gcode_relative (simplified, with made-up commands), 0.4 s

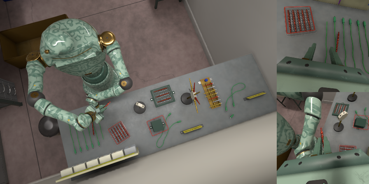R 497 88 351, -33 57 -75, 86 50 0, 7. L 529 -14 84, 65 -8 -76, -13 -99 0, 46. Base. Camera 670 262 1463, -18 6 -98, 30 95 1

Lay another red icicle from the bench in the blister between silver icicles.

T1 G91 G1 X0.0 Y0.0 Z0.0 A0.0 B0.0 C0.0 S5.2
T2 G91 G1 X28.1 Y-66.3 Z-1.2 A-0.1 B-0.8 C0.1 S45.5
